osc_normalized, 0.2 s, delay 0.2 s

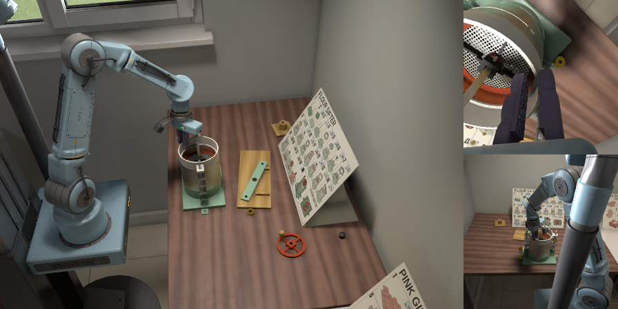R 397 212 202, -8 -12 -99, -77 64 -1, 13. Camera 468 -950 1153, 6 74 -67, 99 -12 -4

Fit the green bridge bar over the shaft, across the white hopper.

[0.117, -0.023, 0.163, -0.023, 0.034, 0.028, -0.22]
